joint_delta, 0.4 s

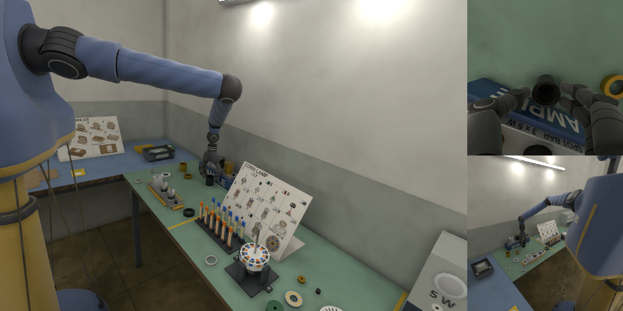R joints 47 83 -79 91 -59 -6 39, 518 -759 61, 0 -1 -100, 54 84 0, 54, tips 0 -39 176, 15 37 178, -15 38 178. Torso joints 889. Base. Camera -833 -720 730, 93 -12 -36, -9 -99 10

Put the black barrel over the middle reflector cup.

R500500500500500500500478t500510498i500491499m500492499 B500500500
